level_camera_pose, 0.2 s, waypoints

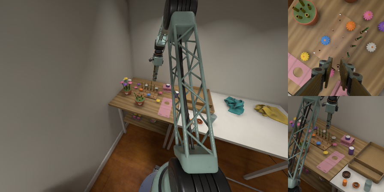R 118 542 948, -7 99 -9, -10 8 99, 22. Base. Head -28 40. Camera 740, 0 64 77, 100 0 0
R530636487493599491490508599022 B500500500 E500500

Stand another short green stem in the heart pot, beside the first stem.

R531646492499600500499500600022
